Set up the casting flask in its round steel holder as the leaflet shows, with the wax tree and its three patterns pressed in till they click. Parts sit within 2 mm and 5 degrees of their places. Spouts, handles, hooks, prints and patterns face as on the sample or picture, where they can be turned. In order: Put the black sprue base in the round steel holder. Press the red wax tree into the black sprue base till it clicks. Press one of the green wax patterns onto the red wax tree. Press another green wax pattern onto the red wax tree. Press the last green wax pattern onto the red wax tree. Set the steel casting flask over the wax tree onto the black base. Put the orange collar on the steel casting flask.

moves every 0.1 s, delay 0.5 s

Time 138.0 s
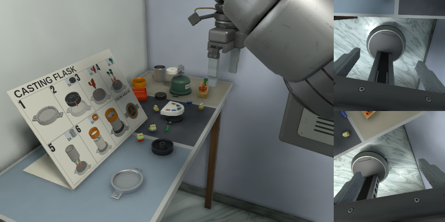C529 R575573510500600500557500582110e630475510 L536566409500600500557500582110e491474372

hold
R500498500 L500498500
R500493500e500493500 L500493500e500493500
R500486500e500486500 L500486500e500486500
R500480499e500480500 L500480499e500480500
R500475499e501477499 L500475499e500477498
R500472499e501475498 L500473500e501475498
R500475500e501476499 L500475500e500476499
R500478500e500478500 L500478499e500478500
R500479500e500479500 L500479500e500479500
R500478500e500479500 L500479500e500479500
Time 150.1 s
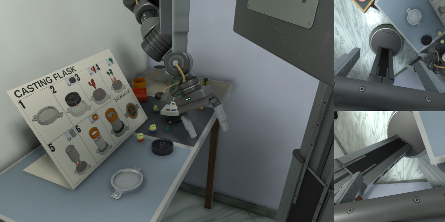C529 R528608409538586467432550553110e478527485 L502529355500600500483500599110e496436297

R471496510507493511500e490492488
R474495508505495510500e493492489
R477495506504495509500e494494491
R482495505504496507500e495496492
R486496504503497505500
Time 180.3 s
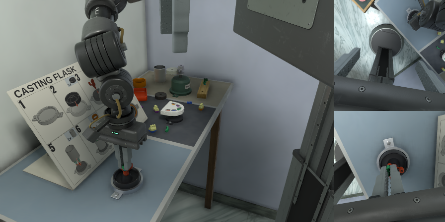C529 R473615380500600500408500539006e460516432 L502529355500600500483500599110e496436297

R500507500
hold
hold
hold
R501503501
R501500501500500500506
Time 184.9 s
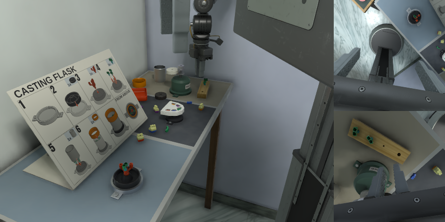C529 R535609527500600500549500413018e568487529 L502529355500600500483500599110e496436297

hold
hold
hold
hold
R499507501
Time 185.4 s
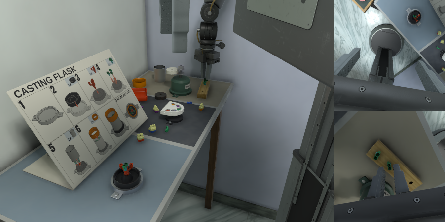C529 R543618541500600499570499428018e564490530 L502529355500600500483500599110e496436297

R498513501501500500500e471503502
R498514501e453501504 Le500499500
R500512499e454502503
R500509497e473504501
Re490503501
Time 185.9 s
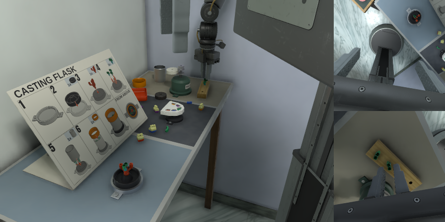C529 R543618541500600500569499428018e564490530 L502529355500600500483500599110e496436297

hold
R502499500500500501489
R501499500
hold
hold
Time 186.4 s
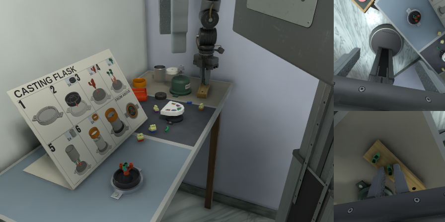C529 R543624541501600500569500428018e548492531 L502529355500600500483500599110e496436297

hold
R500500500500500500497
hold
hold
hold
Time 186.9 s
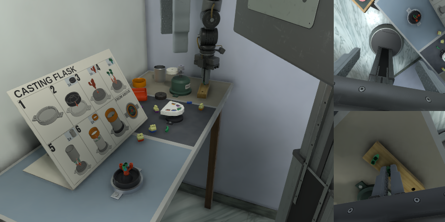C529 R543624541500600500569500428007e548492531 L502529355500600500483500599110e496436297

R499490499e507491500 Le500501500
R498480496500502500500e512481499
R492472485500508499500e514476499
R482471471500515500500e513476498
R474474460500522500500e511483498
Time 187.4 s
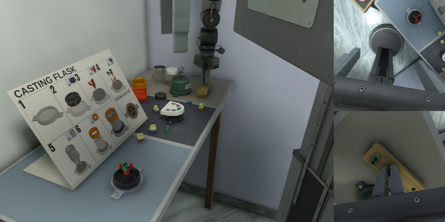C529 R543624541500600500569500428007e548492531 L502529355500600500483500599110e496436297

R471481454500525500500e505495499
R468485451499527500500e498503500
R469488450499527500500e490508501
R470490449499528500500e483513501
R471491448500528500500e477517501
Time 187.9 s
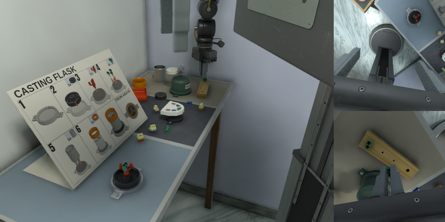C529 R538613533500600501558501419007e553483531 L502529355500600500483500599110e496436297

R472493447500528500500
R471493447500528500500
R472495447500528500500
R472496447500529500500
R474496446500529500500
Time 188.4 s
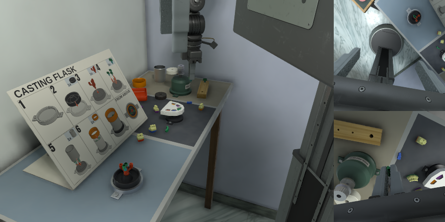C529 R523606508500600500515500401007e551484531 L502529355500600500483500599110e496436297

R475496446500529499500e437533478
R475497445500529499500e430528470
R475498445500529500500e429524462
R477499445500529500500e431520455
R478499444500529500500e431512448
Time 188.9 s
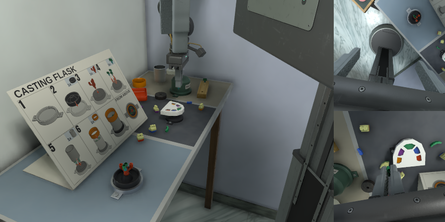C529 R509603481500600500466500406007e532497529 L502529355500600500483500599110e497436297

R479500443500529500500e429499438
R479500444500529500500e436492433
R480500444500529499500e449495435
R480501442500529499500e456493433
R482502443500528500500e465496435
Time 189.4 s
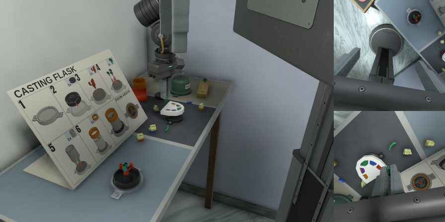C529 R497602453500600500425500433007e498511513 L502529355500600500483500599110e496436297

R482503444500528500500e474499438
R483505443500528500500e481506443
R483506443499528500500e487507445
R485509445499527500500e492510448
R486512449500525500500e496513452
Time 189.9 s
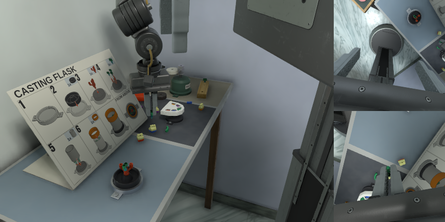C529 R486602424500600500403500478007e469509480 L502529355500600500483500599110e496436297

R490515462500519500500e500515464
R494515475500512501500e501513477
R497510489499505501500e502509490
Re501503498
R500500501
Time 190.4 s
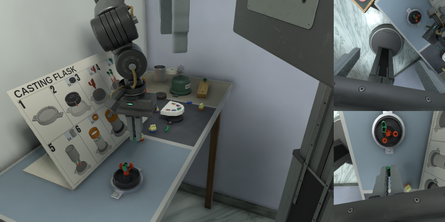C529 R478606395500600500403500526007e459511450 L502529355500600500483500599110e496436297

R501500501500500500500
hold
hold
R500504499500502500500
R501509499500504500500
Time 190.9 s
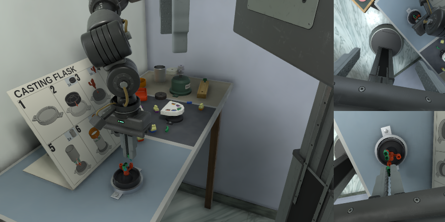C529 R476611386500600500408500540007e460516439 L502529355500600500483500599110e496436297

R501510499
R501509500
R500507500
R500508500
hold
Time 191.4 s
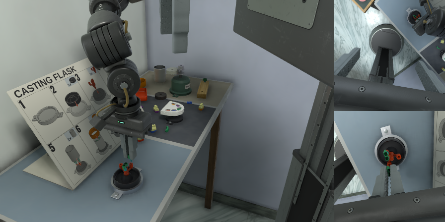C529 R476612386500600500409500542007e460517439 L502529355500600500483500599110e496436297

hold
hold
R500503501
R500499502
R500497502
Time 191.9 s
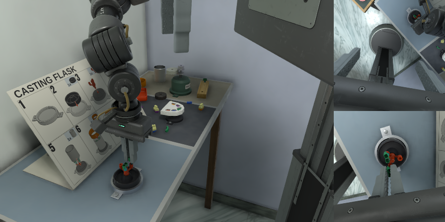C529 R476613386500600500410500543007e460519438 L503529355500600500483500599110e496436297

R500497502
R500498501
hold
R500499500
hold
hold
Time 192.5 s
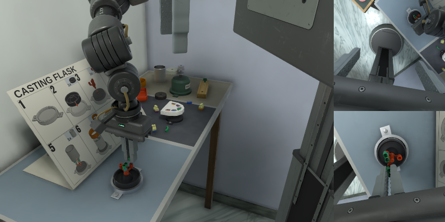C529 R476613386500600500410500543007e460519439 L502529355500600500483500599110e496436297

R500500499502500503500e498495490
R500500499503500506500e498493482
R500500499502500506500
hold
hold
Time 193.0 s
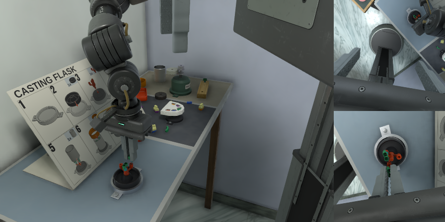C529 R476613386500600500410500543007e460518439 L502529355500600500483500599110e496436297

hold
R499501500
R499502499
R500504499
R500506499
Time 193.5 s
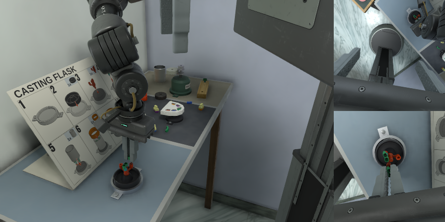C529 R476613386493600503410493543007e460516435 L502529355500600500483500599110e496436297

R500506500
R500505500
R500503501
hold
R500501500
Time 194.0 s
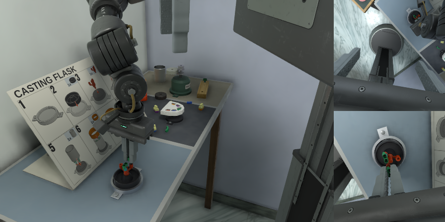C529 R476614386494600503410493543007e460517434 L502529355500600500483500599110e496436297

hold
hold
R500503500
R500505500
R500506500
R500507500
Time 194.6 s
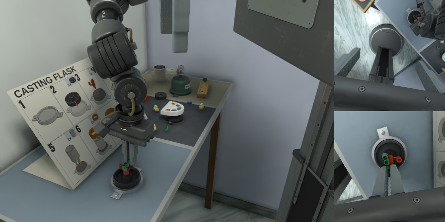C529 R475615386493600502410493543007e460519435 L502529355500600500483500599110e496436297

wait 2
R500504500
R500501500501500499506
R500500500
R500500500500500500500
hold
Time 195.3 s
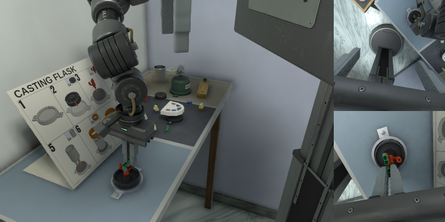C529 R476615386493600502410493543007e460519434 L503529355500600500483500599110e496436297

R501498500
R501489501
R501479503500501500505
R504476516500503499500e493473512
R508479532500506499500e494471523
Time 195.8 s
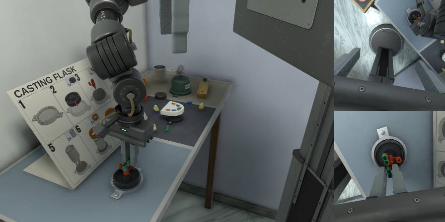C529 R475616386494600503410493543013e460519434 L502529355500600500483500599110e496436297

R512483547500509499500e498478538
R515488554500510499500e503488547
R516492557500510499500e507493553
R517494557500511500500e511496555
R518495556500511500500e516498558
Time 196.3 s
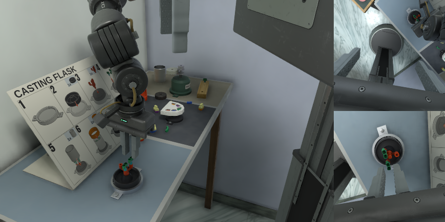C529 R476609388494600503411493545018e459513436 L502529355500600500483500599110e496436297

R519496555500511499500e521497561
R520498555500511499500e529502565
R519498555500511499500
R520499556500511499500
R520499555500510500500
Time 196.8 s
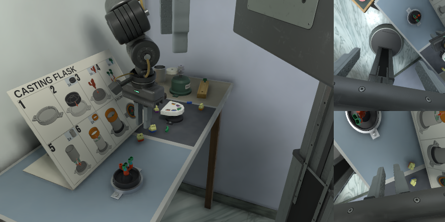C529 R483603415495600503420494560018e460506460 L502529355500600500483500599110e496436297

R522500554500510500500
R523500555500511500500
R523501554499511500500
R523501553499511500500
R524502553500511500500
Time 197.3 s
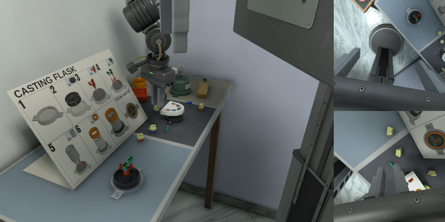C529 R493601443497600503433496574018e477506493 L502529355500600500483500599110e496436297

R524502554500511500500
R525503553500511499500
R526503553500511500500e573485511
R526504552500511500500e566489505
R526504552499511500500
